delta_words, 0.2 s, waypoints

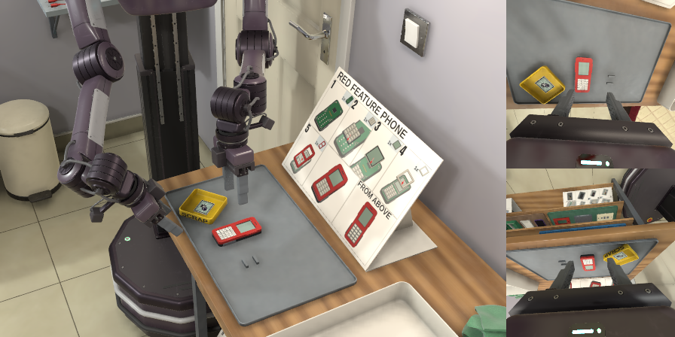R -176 987 1081, 52 82 25, -44 0 90, 63. L -33 946 1130, 4 99 -16, 44 -17 -88, 60. Camera 1083, 0 61 79, 100 0 0

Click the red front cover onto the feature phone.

done
